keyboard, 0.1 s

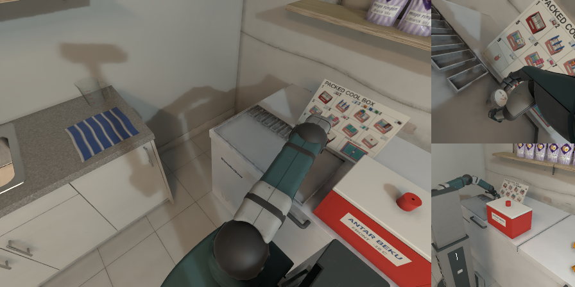R 504 808 737, -2 100 1, 63 0 78, 58, tips 15 10 124, 24 83 126, 6 84 125. Base. Head -41 48. Camera 865, 0 74 67, 100 0 0

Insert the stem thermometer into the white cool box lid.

> x14 thumb 0 12 0 index 0 -11 0 middle 0 -12 0
